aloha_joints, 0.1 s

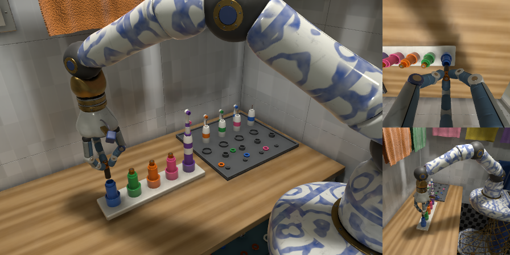R joints -39 49 -7 67 6 64 -28, 539 335 149, 0 -1 -100, 50 87 -1, 9, tips 0 -12 146, 11 6 146, -10 6 147. Torso joints 578. Base. Camera -53 477 567, 72 -48 -50, -56 -83 -2
[-0.682, 0.864, -0.127, 1.165, 0.101, 1.122, -0.495, 0.06, 0.000, -0.012, 0.146, 0.011, 0.006, 0.146, -0.010, 0.006, 0.147, 0.578, 0.000, 0.000, 0.000]

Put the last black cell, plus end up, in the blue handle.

[-0.682, 0.862, -0.127, 1.168, 0.101, 1.120, -0.496, 0.00, 0.000, -0.002, 0.140, -0.002, 0.000, 0.139, 0.003, -0.002, 0.138, 0.578, 0.000, 0.000, 0.000]
